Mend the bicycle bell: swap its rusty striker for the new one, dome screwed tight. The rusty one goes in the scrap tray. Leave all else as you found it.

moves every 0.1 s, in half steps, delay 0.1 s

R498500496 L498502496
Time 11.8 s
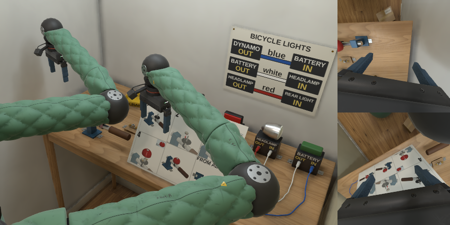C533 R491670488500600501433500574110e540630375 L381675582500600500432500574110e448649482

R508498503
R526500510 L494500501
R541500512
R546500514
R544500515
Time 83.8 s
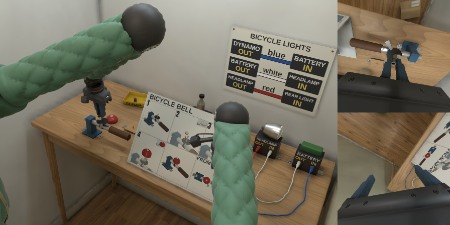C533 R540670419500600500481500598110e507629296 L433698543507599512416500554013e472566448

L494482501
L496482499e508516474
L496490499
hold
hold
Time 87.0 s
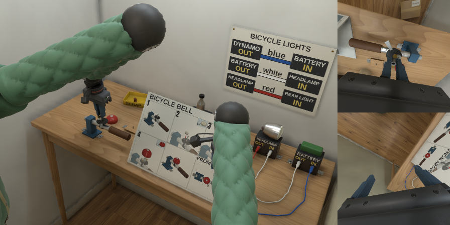C533 R540670420500600500481500598110e507629296 L433699543508599512416500553013e472567449

hold
L494508501
L494518501
L494522501
L497520501
L496516499
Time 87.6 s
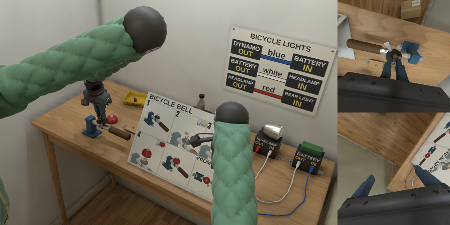C533 R540670419500600500481500598110e507629296 L433702543508599512416500553013e473569450

L494512501e517534490
Le513526487
hold
hold
hold
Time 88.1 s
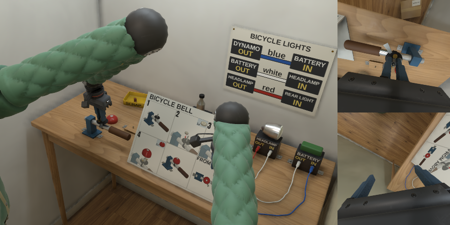C533 R540670419500600500481500598110e507629296 L433704543508599512416500554013e473570451

L496504502500500500513
hold
hold
hold
L493494500
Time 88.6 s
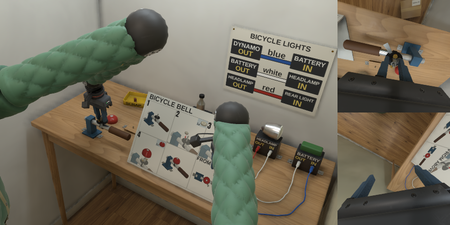C533 R540670420500600500481500598110e507629296 L433704543508599512416500554026e473570451

L494466498
L497440505497498501540
L503438536486490507540
L506456567477482513540
L503482570482484512534
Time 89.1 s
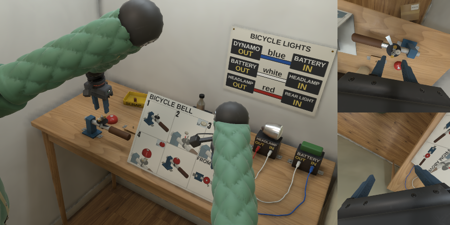C533 R540670419500600501481500598110e507629296 L434693547504600506413501549053e470564450

L502502554492488504500
L504508555499486502500e524554533
L503512567500482500500e526562544
L504530580501476498500e530582559
L504554583501472498500e533600566
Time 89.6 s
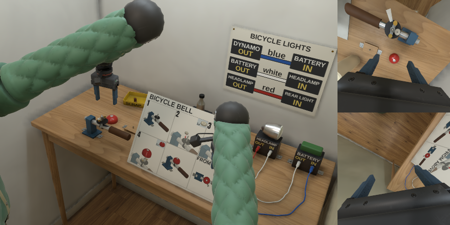C533 R540670420500600500481500598110e507629296 L435694564500600500407500536077e470567465

L506570567501474498500e531602555
L504578544500478500500e531600540
L500568522503486499500e528586519
L498556511503490499500
L498548503501492498500
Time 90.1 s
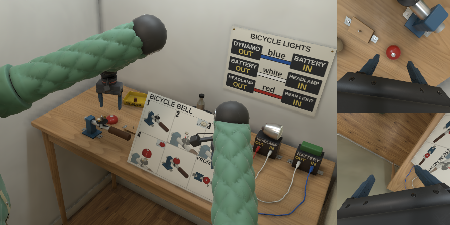C533 R540670420500600500481500598110e507629296 L437712577500600500401500517077e473582481

L496544502500492500500
L496528502
hold
L497500501501500498500
hold
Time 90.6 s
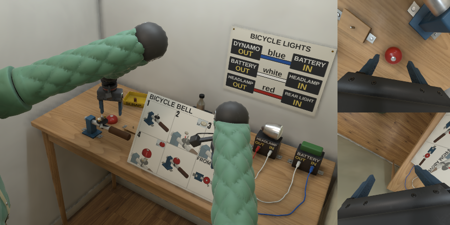C533 R540670420500600500481500598110e507629296 L437720578500600500401500513077e474589484

hold
hold
hold
L498498499
hold
hold
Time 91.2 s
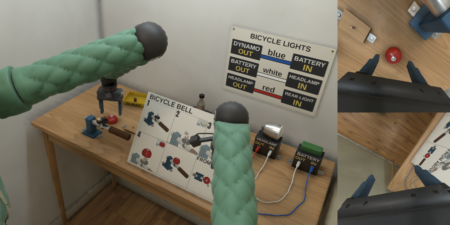C533 R540670420500600500481500598110e507629296 L437720578500600500401500513077e474589484

hold
L497512501500500500494
L499524502
L497524501
L497518501
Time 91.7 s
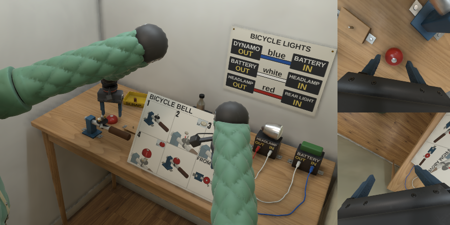C533 R540670420500600500481500598110e507629296 L438723578500600500401500513071e475591485

L496516499
L496516499
L496520499
L497522501
L497516501e513544495
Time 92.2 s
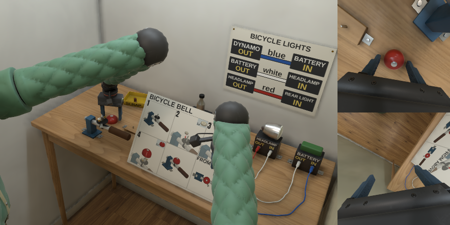C533 R540670420500600500481500598110e507629296 L438728578500600500401500513071e475594486

L498508503
L497502501
hold
L497498498500500500460
L497500501500500500460
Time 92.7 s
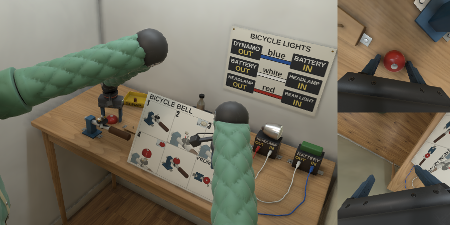C533 R540670420500600500481500598110e507629296 L438729578500600500401500513071e475595488

L497500501500500500460
L497500501500500500460
L496500499500500500490
L496500499501500498490
L496500499501500498490
L497500501500500500500
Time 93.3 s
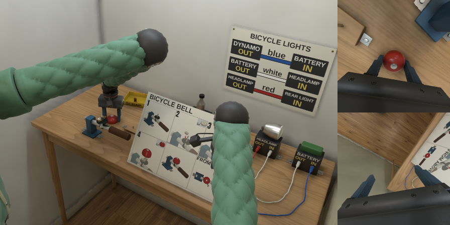C533 R540670420500600500481500598110e507629296 L438730578500600500401500513057e475595488

hold
hold
hold
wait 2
L496466499500496500500
L496432499500494500500
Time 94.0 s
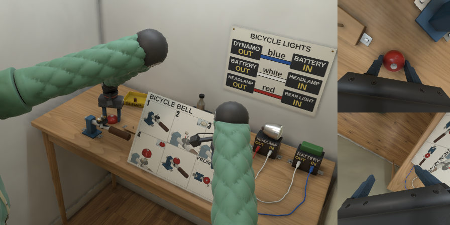C533 R540670420500600500481500598110e507629296 L438729578500600500401500512056e475595488

L497414498501492498500
L495418497500490500500
L497414498500490500500e509488458
L496408492500490500500e508484452
L492408473500486500500e512482433
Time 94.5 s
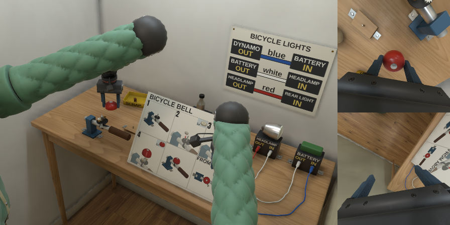C533 R540670420500600500481500598110e507629296 L438707578500600500400500504056e474583481

L490412447500484500500e514490418
L488436429500484500500e519500411
L487462419500486500500e522512411
L487486423499490502500e522524421
L487498433497492501500
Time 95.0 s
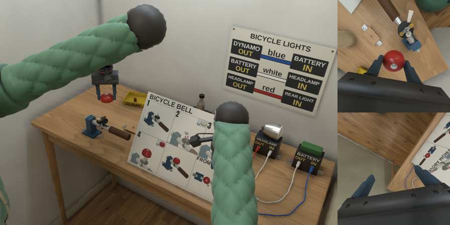C533 R540670419500600500481500598110e507629296 L436691562500600501400500491056e472571463

L489504442498492499500
L489506444500492500500
L489516444500494500500
L490524447500494500500e522542450
L492518468e518538466
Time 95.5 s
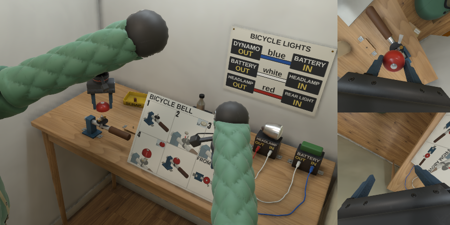C533 R540670420500600500481500598110e507629296 L434693546500600500401500484056e474570449

Le517538478
hold
L495500504
hold
hold
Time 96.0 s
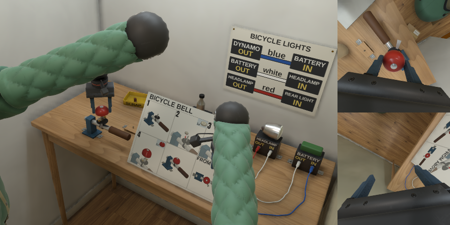C533 R540670420500600500481500598110e507629296 L434695543500600500401500483056e474571447

L494500501
hold
hold
L495500504
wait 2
L496522502500484500500
L496542502500468500500
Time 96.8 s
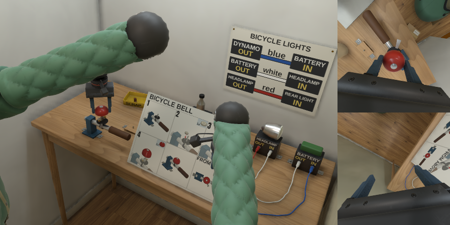C533 R540670420500600500481500598110e507629296 L433695544500600500401500483056e474571448

L496542502500474500500
L497526501
L496516499
L496512499
hold
